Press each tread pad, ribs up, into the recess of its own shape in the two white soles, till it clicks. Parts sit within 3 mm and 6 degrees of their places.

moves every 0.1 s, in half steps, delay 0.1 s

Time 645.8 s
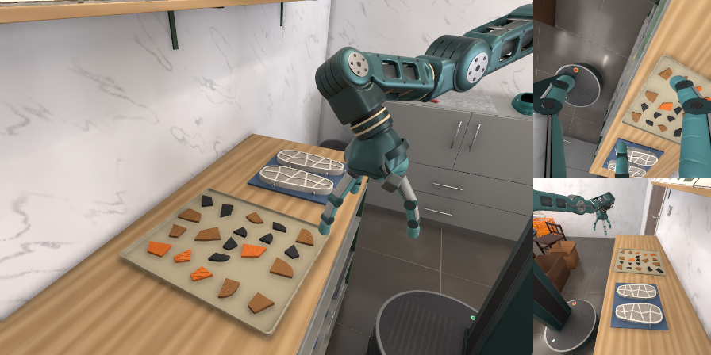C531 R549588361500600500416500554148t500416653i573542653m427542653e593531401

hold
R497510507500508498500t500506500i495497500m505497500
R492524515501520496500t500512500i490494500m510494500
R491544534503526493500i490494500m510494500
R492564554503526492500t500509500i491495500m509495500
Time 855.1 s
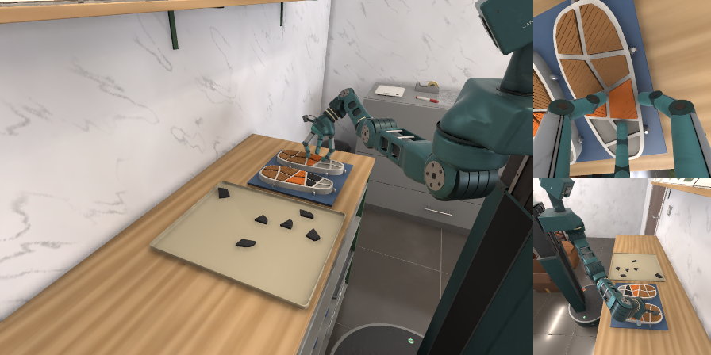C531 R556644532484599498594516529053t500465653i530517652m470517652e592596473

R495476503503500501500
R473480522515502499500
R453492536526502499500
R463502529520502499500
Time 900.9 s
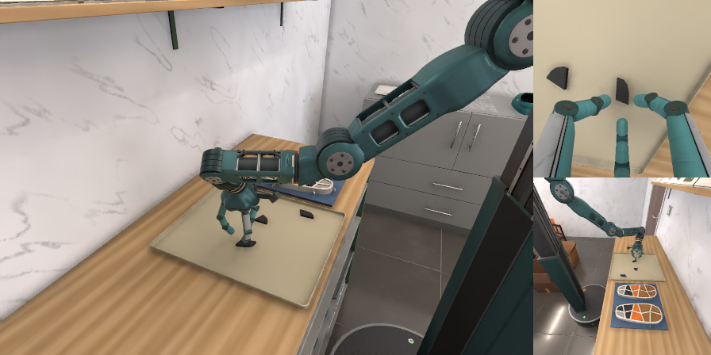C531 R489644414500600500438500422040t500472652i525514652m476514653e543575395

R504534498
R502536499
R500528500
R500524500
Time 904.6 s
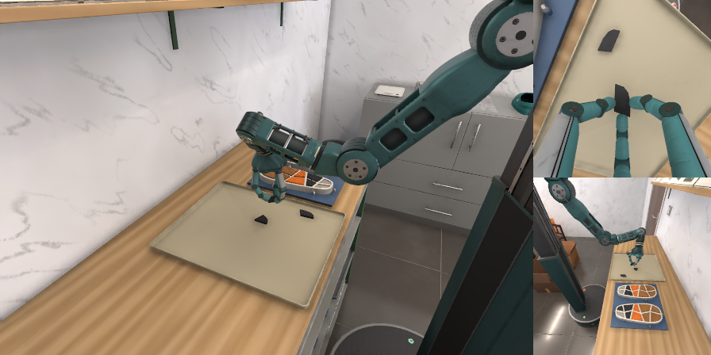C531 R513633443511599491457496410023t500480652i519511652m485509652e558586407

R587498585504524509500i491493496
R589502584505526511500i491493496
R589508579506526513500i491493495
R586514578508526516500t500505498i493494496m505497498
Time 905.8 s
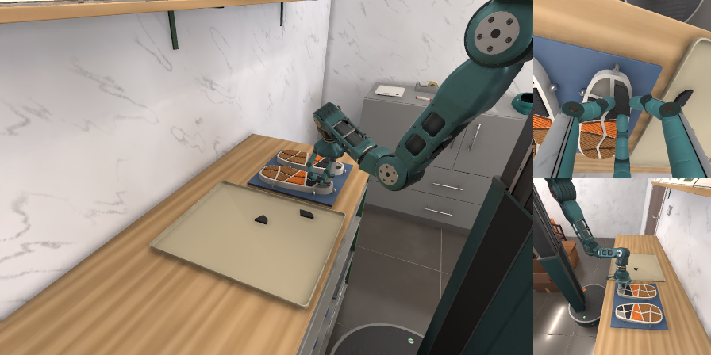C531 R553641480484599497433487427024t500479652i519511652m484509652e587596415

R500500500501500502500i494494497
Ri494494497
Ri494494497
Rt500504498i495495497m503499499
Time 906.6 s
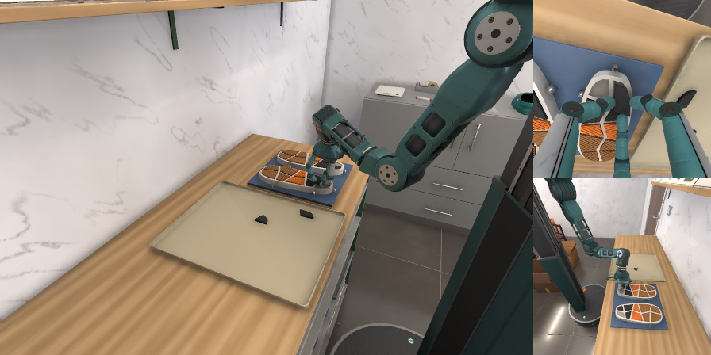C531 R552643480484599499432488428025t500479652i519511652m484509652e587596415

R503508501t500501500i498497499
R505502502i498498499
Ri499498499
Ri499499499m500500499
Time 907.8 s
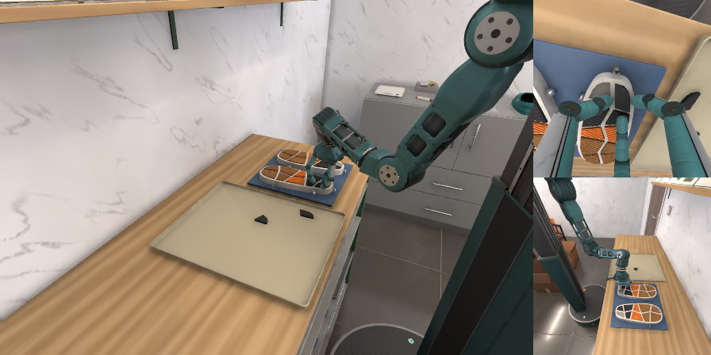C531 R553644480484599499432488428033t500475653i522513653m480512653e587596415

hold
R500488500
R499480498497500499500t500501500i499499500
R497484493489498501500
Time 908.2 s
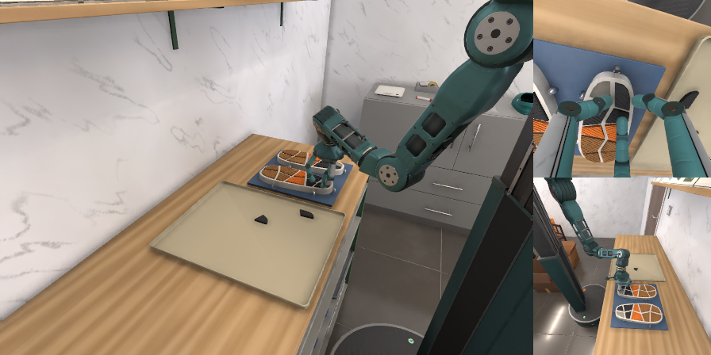C531 R552642480484599499432488428034t500475653i522513653m479512653e587596415

R493492486479498501500
R492496484472498502500
R493498486472498502500
R496504491483500502500
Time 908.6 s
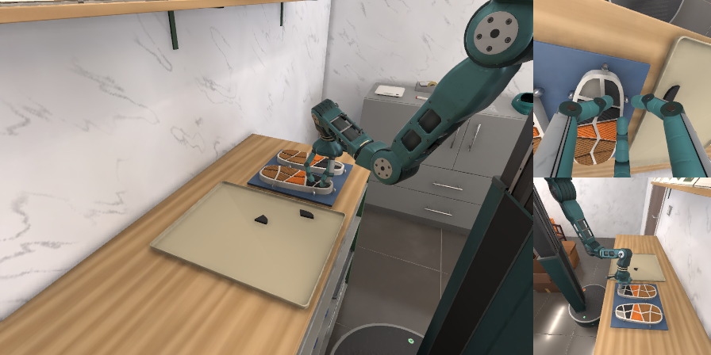C531 R551641477483597483433476430032t500476653i521512653m478512653e585594419

R500512496
R502522499
R504530500
R504534500
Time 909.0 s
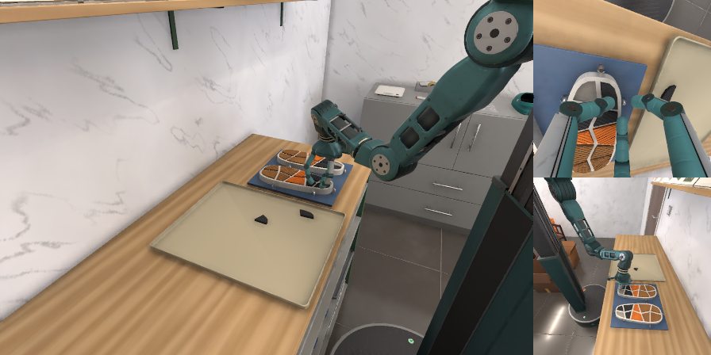C531 R551643477483596479433473431030t500480651i521512653m478512653e584593422

R501536497t500493503
R497532495t500488506
Rt500485507
Rt500482508m501500500
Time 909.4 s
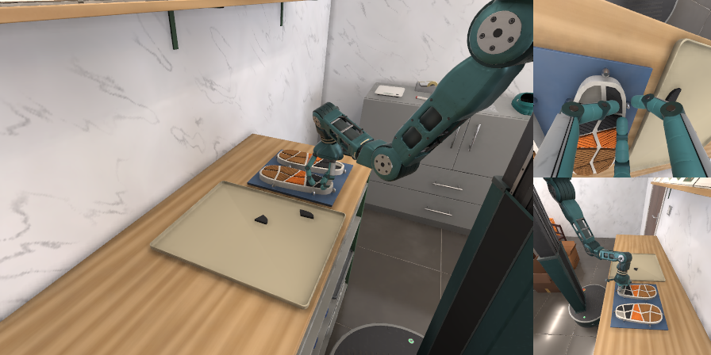C531 R552644477482596481433474431026t500486647i521512653m478513652e585593422

Rt500480509
R495524494t500478510
R496498497t500475510
R497472499496496500500t500470510i503501500m498501500
R488466494501486497500t500472507
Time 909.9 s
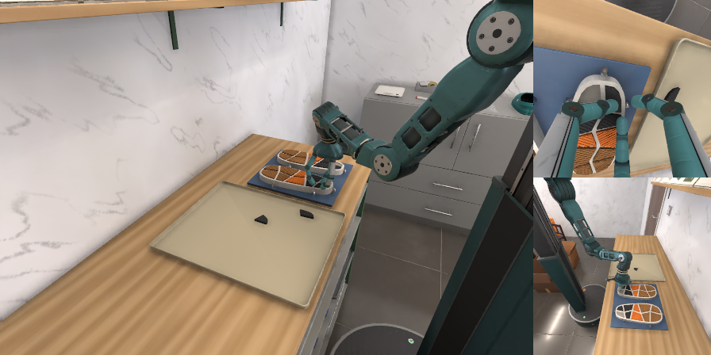C531 R552643477482596480433473431028t500482650i521512653m479512652e584593422

R473470484506474495500t500482502
R451470468514458491500t500507498
R435468456517444490500t500516496
R423474446517434490500t500517496
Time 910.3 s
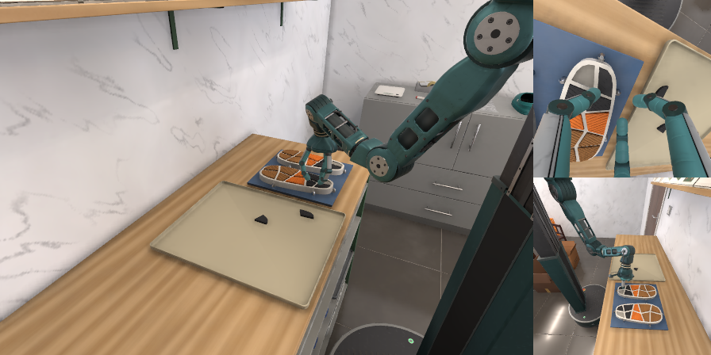C531 R546636474490598482446479418049t500456657i523514653m477513652e581593419

R417486442516430492500
R416496441515428495500
R418502440514428498500
R419508437512428501500
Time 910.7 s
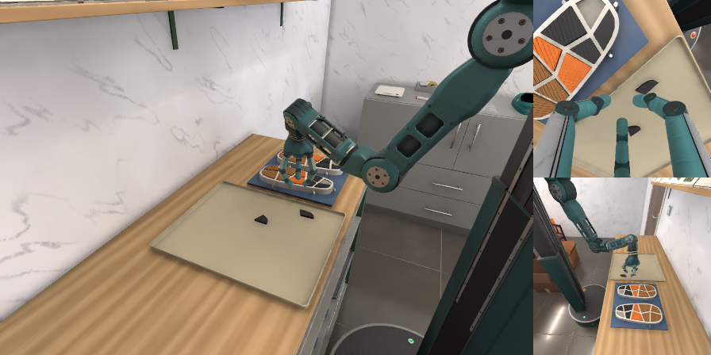C531 R529633462504600493494494400038t500472653i524514653m477513652e576594411

R420518434510428502500
R425534436504436505500
R435546443496446506500
R451542457494460505500
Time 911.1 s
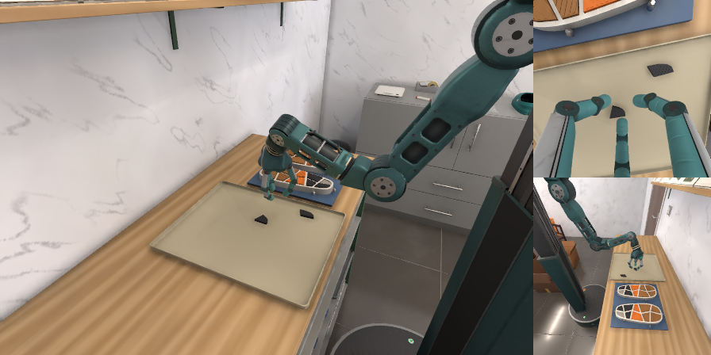C531 R512637448505600503545501411038t500472653i524514653m477513652e575595403

R466532470495472507500
R481518483496484506500
R491510491497494504500
hold
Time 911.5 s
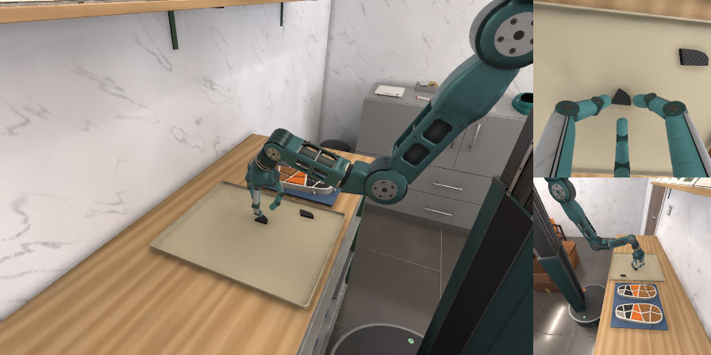C531 R503643441501600501564500423038t500472653i524514653m477513652e575595402

hold
hold
hold
R500518500
R500534500
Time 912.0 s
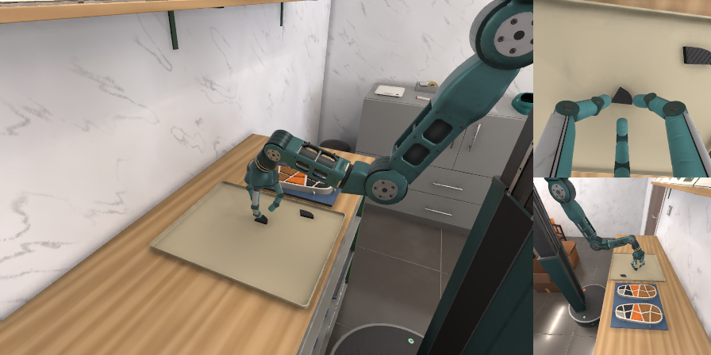C531 R503644441500600500565500424038t500472653i524514653m477513652e575595402

R500536500
R500530500
R500524500
R502518499
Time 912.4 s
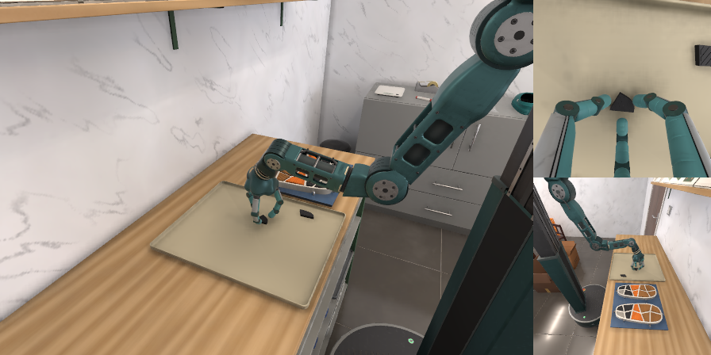C531 R503651441500600500565500424038t500472653i524514653m477513652e575595402

hold
hold
hold
Rt500503500i498499500m502499500
Rt500505500i496498500m504498500
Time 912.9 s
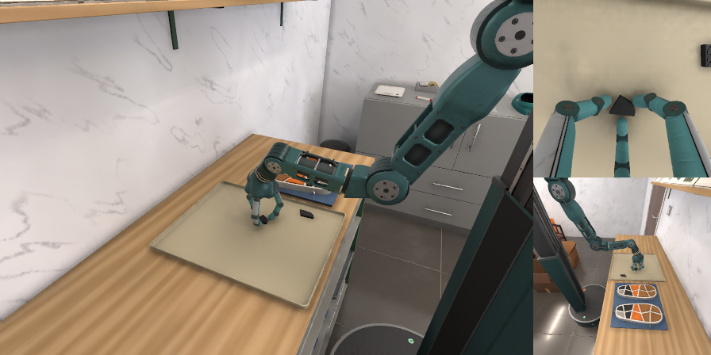C531 R503652441500600500565500424037t500473653i523514652m477513652e575595402

hold
Rt500505500i496498500m504498500
R502506499t500505500i496498500m504498500
Rt500505500i496498500m504498500
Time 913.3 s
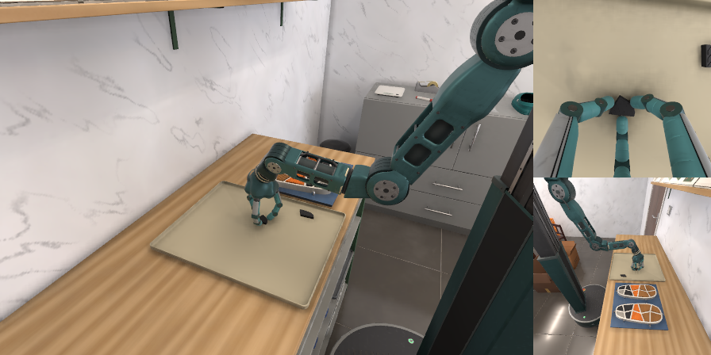C531 R503652441500600501565501424028t500478653i520511652m481511652e575595402

Rt500505500i496498500m504498500
Rt500503499i497498499m503498499
Rt500506497i493496496m507496496
Rt500507496i490494495m510494495
Rm509495495
Ri491495496
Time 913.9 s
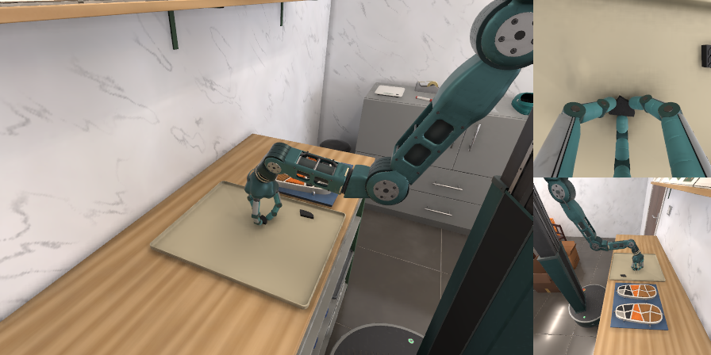C531 R503653441500600501565501424023t500481652i518510652m483510652e575595402

hold
hold
R502488499
R501472502497502499500
R501470506494514505500
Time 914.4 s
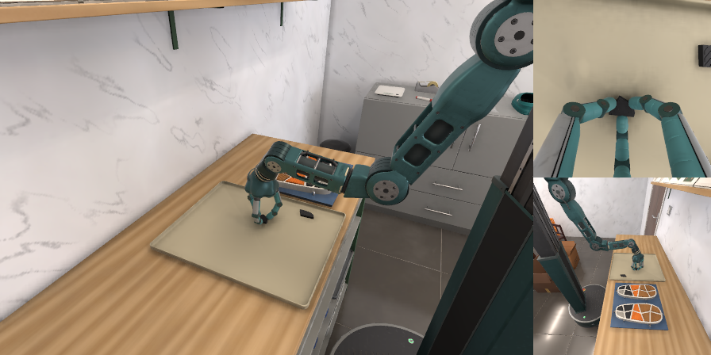C531 R503651441500600500565500424023t500481652i518510652m483510652e575596402

R507478510490530511500
R514480515484548517500
R516476519477560522500
R518474523475568526500
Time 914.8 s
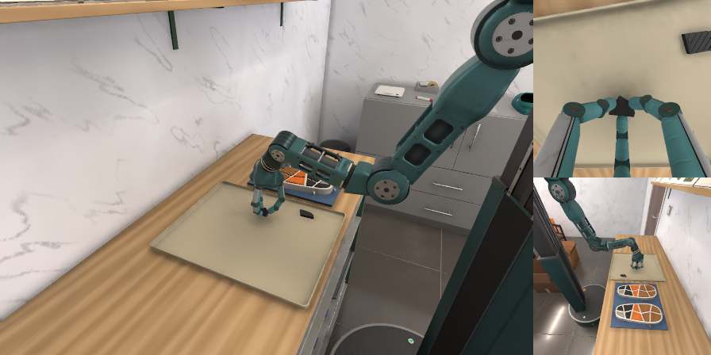C531 R504645443489599492542497409023t500481652i518510652m483510652e576596403

R518474523474572528500
R519474522474574528500
R521476521473574526500
R519478522470574525500
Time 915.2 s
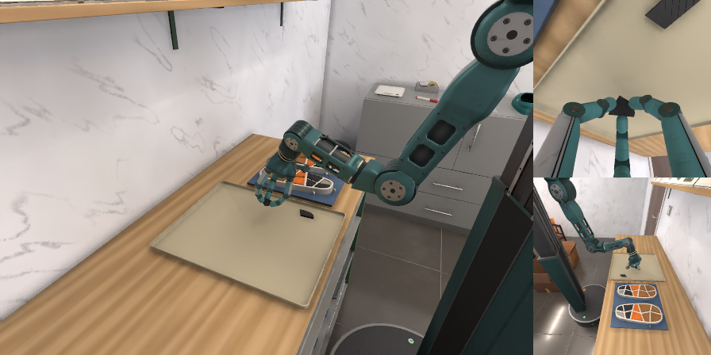C531 R508639448461591486491481402023t500481652i518510652m483510652e582597404

R519480522468572526500
R519482522470572525500
R523484520469574524500
R523484520467572525500
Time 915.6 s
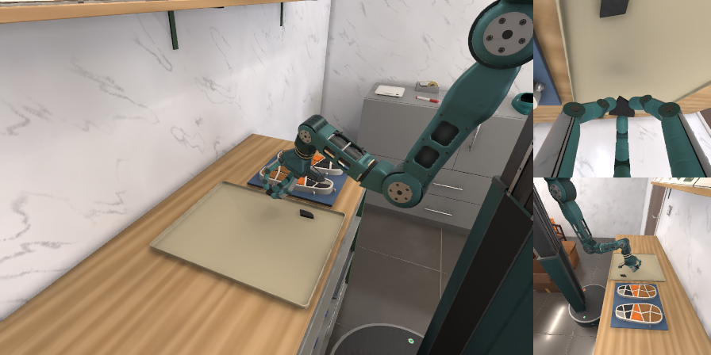C531 R512635453438579495448455427023t500481652i518510652m483510652e587599403

R523488520467572525500
R524490522467572523500
R524490522467572523500
R526492521466572521500
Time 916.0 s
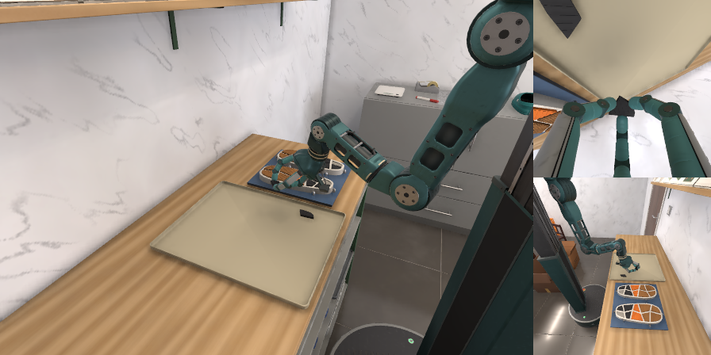C531 R517632458427567514432431476023t500481652i518510652m483510652e592600402

R526494521464570522500
R526494523464570522500
R526494523466570521500
R526496523465570519500
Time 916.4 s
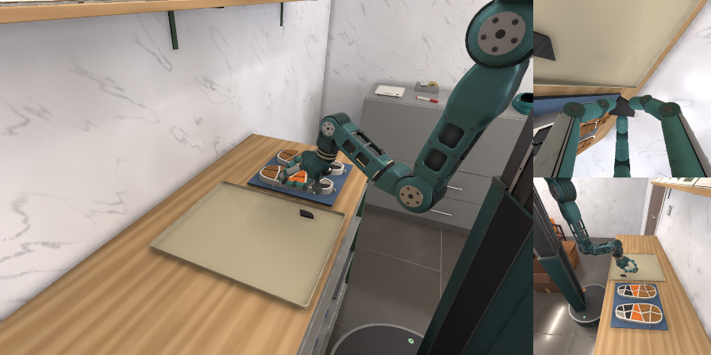C531 R522630463430562536446421530023t500481652i518510652m483510652e595600401

R528498522463570520500
R528498522462570518500
R529498524462570518500
R529498524462570518500
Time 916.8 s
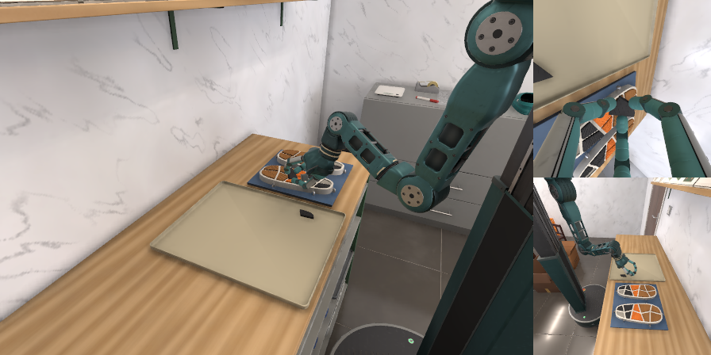C531 R529630468445565552484431570023t500481652i518510652m483510652e596601401

R529500524462570518500
R529502524464570517500
R529504524464570517500
R530506521461572516500
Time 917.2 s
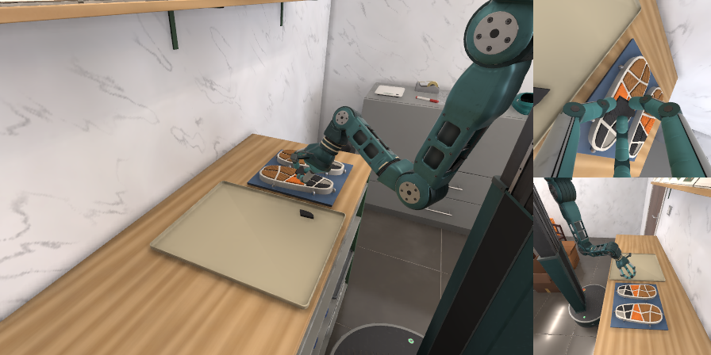C531 R536630474465575556534454582023t500481652i518510652m483510652e596600403

R530506521461572516500
R530506521462572518500
R530506521462572518500
R530508521463572516500
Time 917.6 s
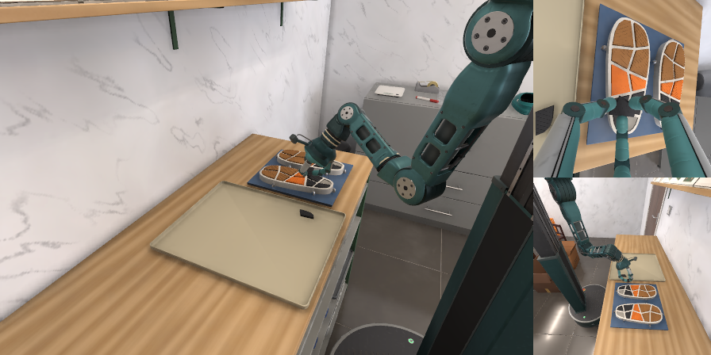C531 R543632478483587547578483560023t500481652i518510652m483510652e596600406

R530510521463572516500
R529512519463572516500
R532512520463572516500
R532516520465574515500
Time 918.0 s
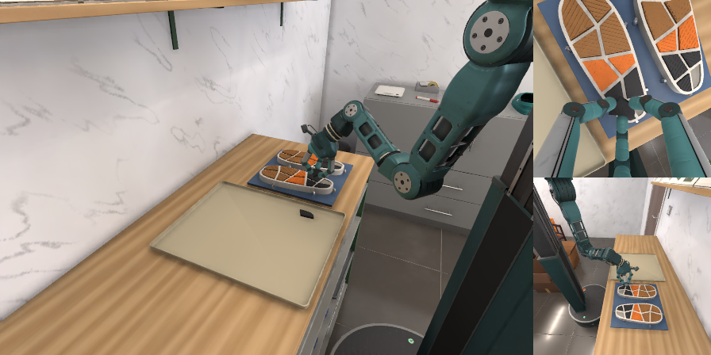C531 R549634482492596527599505512023t500481652i518510652m483510652e596599410

R531518518464574513500
R530520517466568512500
R527520516471564509500
R521518512478550506500
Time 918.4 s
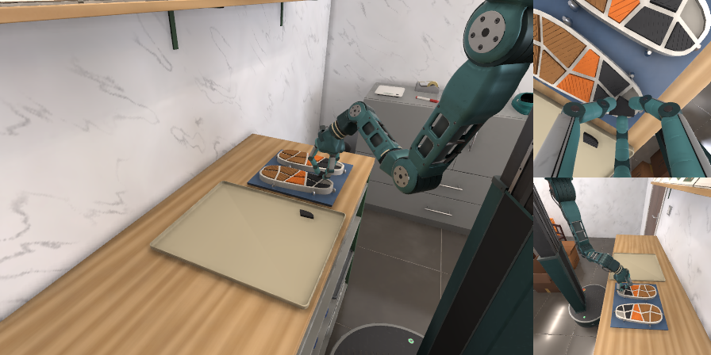C531 R556639486491599504590510458023t500481652i518510652m483510652e597598414

R517514507485536505500
R511508504490522503500
R504504500
R500502500500502500500
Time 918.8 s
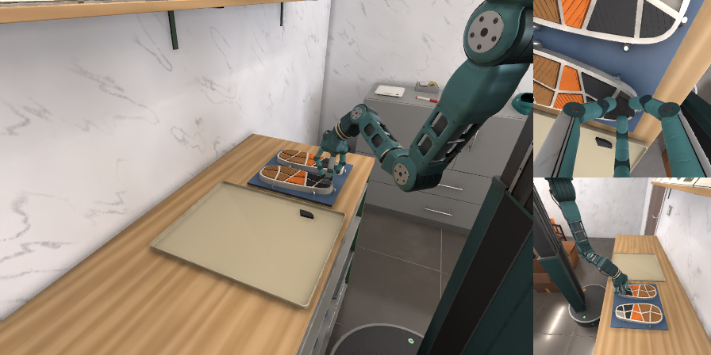C531 R559641487488599496577507437023t500481652i518510652m483510652e598597415

hold
hold
hold
R500508500t500504498i493497497m506497498
R497514499t500503499i495498498m504498499
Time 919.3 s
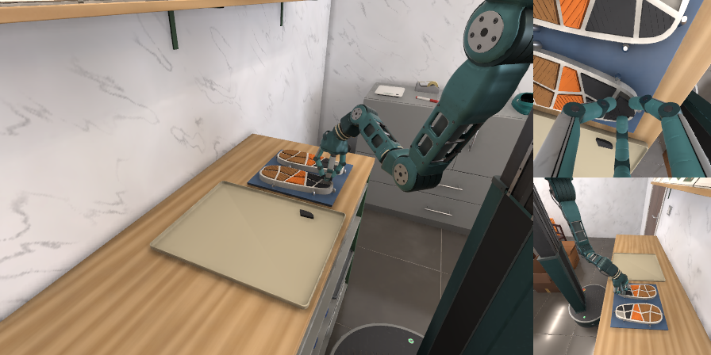C531 R559642487488599496577507436023t500481652i518510652m483510652e598597415

R497512499t500502499i496499498m503499499
R500506500t500501500i497499499m503499499
Ri497500499m502499499
R503502501t500501500i498500499m502500499
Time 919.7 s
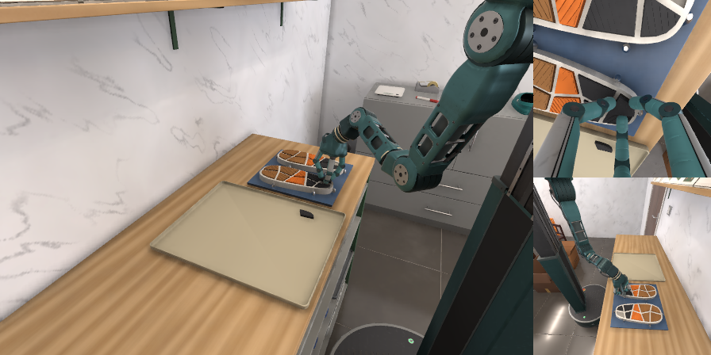C531 R559644487488599496577507437025t500480652i518511652m482510652e598598415

Rm502500499
R500500500t500501500i499500500m501500500
Rt500501500
Rt500499500i500500501m499500500
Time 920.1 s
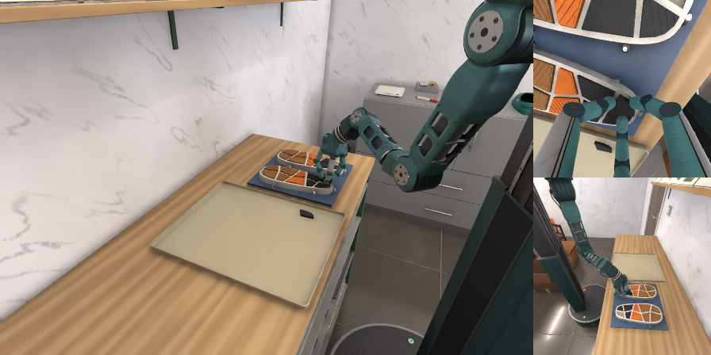C531 R559644487488599496577507436026t500480653i519511652m481511652e598598415

Rt500498500i501500500
Rt500497500i502501500m498501500
Rt500497500i502501499m498501500
Rt500497500
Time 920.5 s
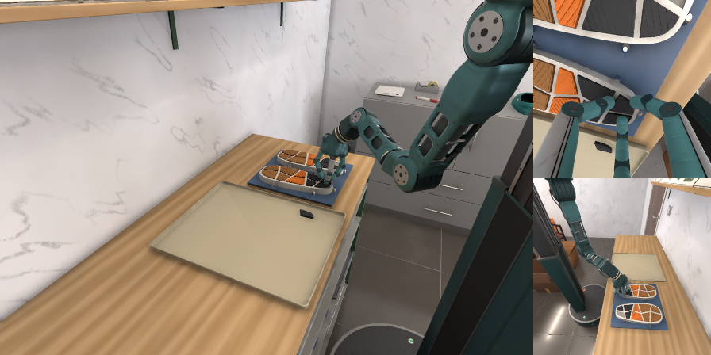C531 R559644487488599496577507436029t500478653i520512652m480511652e598598415

hold
hold
hold
R500488500
R499480498t500501500i499499500
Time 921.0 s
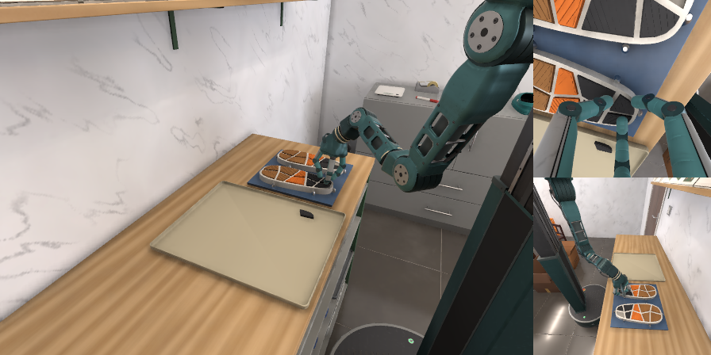C531 R559644487488599496577507436032t500475653i521512652m479512652e598598415

R491482495495500509500t500500499i499500500
R483492493490500516500t500500499
R480496492487500519500t500499500i500500501
R482498491488500521500
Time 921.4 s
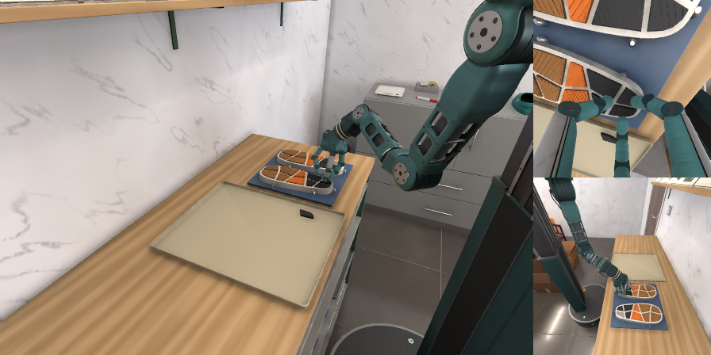C531 R556641486480598492576510436032t500476652i521512652m479512652e598597416

R488504494492500515500
R496512497
R503522501t500501500
R504530500
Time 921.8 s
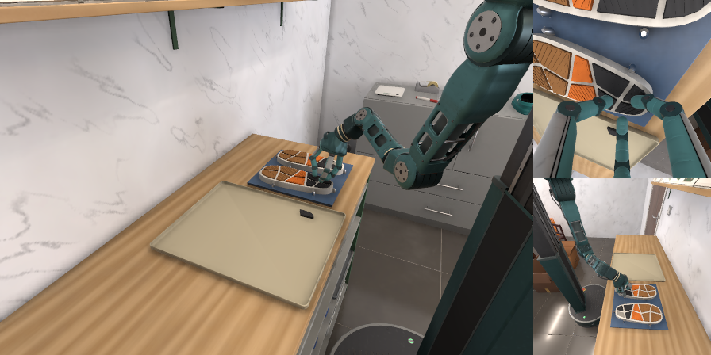C531 R554642485472595487575513436032t500475652i520511652m479512652e599597417

R502532499i503502501
R499534498i507504504
R496530497i511506506
Ri514508508
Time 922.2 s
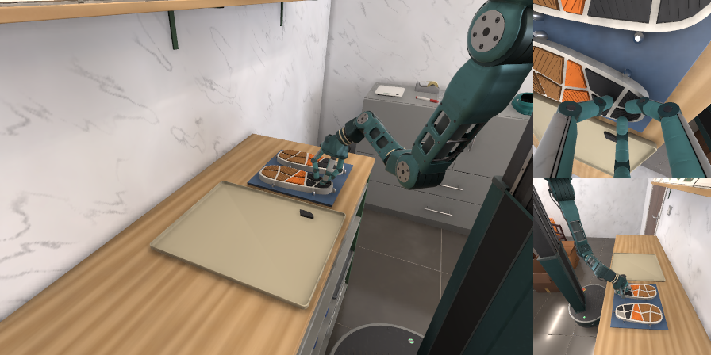C531 R556644485472595488575514436025t500476652i512507647m479512652e599597417

Ri516509508
Rt500499500i518510509
R496522495i520512510
R496498497i522513510
R498472496496498497500t500497500i527516510m497502500
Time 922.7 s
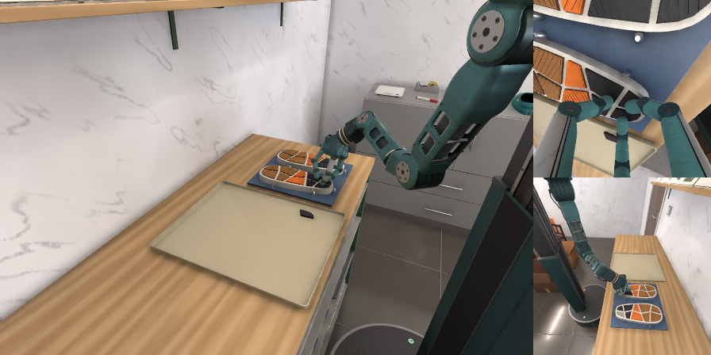C531 R556644485472595488575514436025t500475652i512507647m479512652e599597417

R494466487501494493500i527516508
R484468472508490489500i520512503
R470468446513484481500i501501499
R456470423514478473500i488493496
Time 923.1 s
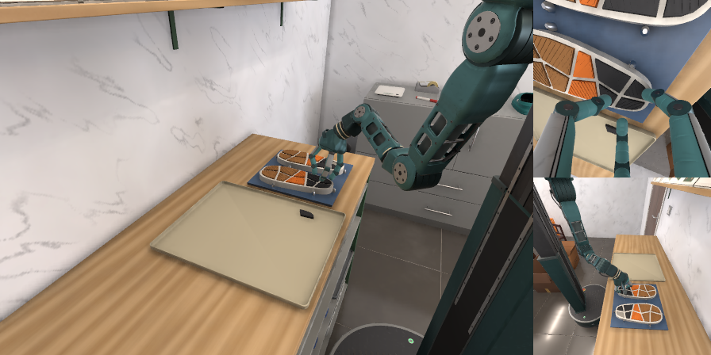C531 R554638483477597489578512439050t500473652i539523657m476514652e598598415

R445486409514478473500i484491496
R445504404512480479500
R451524408506486486500
R458538418503492492500
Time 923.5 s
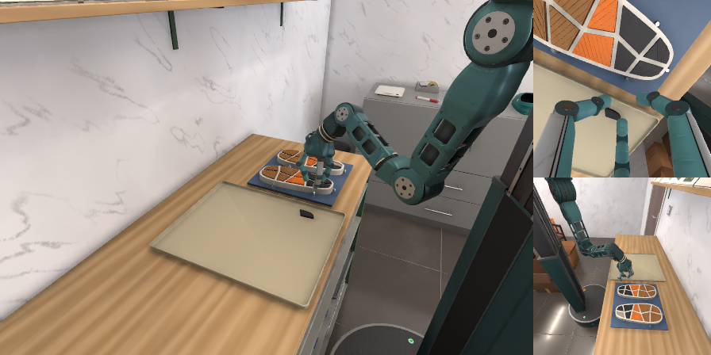C531 R544635464497600498588502453041t500473652i527515653m476514652e595600405

R470538437503496496500
R480532454
R488520475
R495510489
